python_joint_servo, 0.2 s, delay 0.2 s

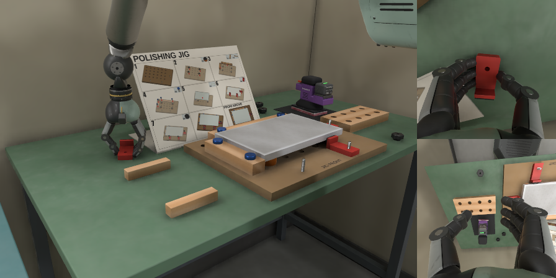R joints 138 67 -126 134 -85 18 52, 382 -330 306, 0 0 -100, -17 99 0, 54, tips 0 -37 145, 23 35 146, 0 34 146, -23 35 146. L joints 81 42 -117 56 -58 12 1, 594 440 19, -1 0 -100, 32 95 0, 34, tips 0 27 144, 23 -25 147, 0 -25 146, -23 -25 146. Torso joints 870. Base. Camera -336 654 405, 83 -43 -36, -45 -89 0
right.servo_j([2.408, 1.177, -2.205, 2.335, -1.477, 0.314, 0.907])
right.gripper.move(0.054)
right.move_thumb(0.000, -0.037, 0.145)
right.move_index(0.023, 0.035, 0.146)
right.move_middle(0.000, 0.034, 0.146)
right.move_ring(-0.023, 0.035, 0.146)
left.servo_j([1.416, 0.730, -2.044, 0.981, -1.021, 0.209, 0.010])
left.gripper.move(0.034)
left.move_thumb(0.000, 0.027, 0.144)
left.move_index(0.023, -0.025, 0.147)
left.move_middle(0.000, -0.025, 0.146)
left.move_ring(-0.023, -0.025, 0.146)
torso.move(0.870)
base.move(0.000, 0.000, 0.000)

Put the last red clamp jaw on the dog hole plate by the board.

right.servo_j([2.409, 1.179, -2.204, 2.337, -1.478, 0.314, 0.909])
right.move_index(0.023, 0.034, 0.146)
left.servo_j([1.529, 0.829, -2.000, 1.159, -1.138, 0.149, 0.089])
left.gripper.move(0.019)
left.move_thumb(0.000, 0.004, 0.136)
left.move_index(0.023, -0.012, 0.143)
left.move_middle(0.000, -0.013, 0.143)
left.move_ring(-0.023, -0.013, 0.143)
